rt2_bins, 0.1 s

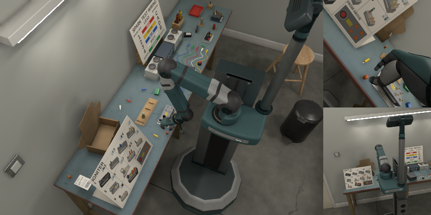R 85 -311 70, -10 -2 -99, 19 -98 0, 12, tips 15 27 124, 15 66 125, 7 43 74. Base. Camera 932 32 1614, -52 -23 -82, -40 92 0

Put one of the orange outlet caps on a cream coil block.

0 127 128 122 128 128 128 222 128 128 128 128 128 128 128 128 128 128 128 128
